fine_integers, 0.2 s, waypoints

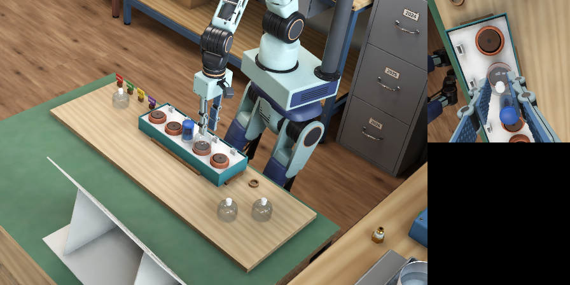R 424 194 165, 1 1 -100, 97 24 1, 28. Base. Camera 1220 1326 1230, -46 -63 -63, -84 53 9
42387,19396,16544,19391,24658,174,2767,0,0,0

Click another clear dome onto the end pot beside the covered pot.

41945,23764,16844,19408,24644,80,3461,-6,1,1
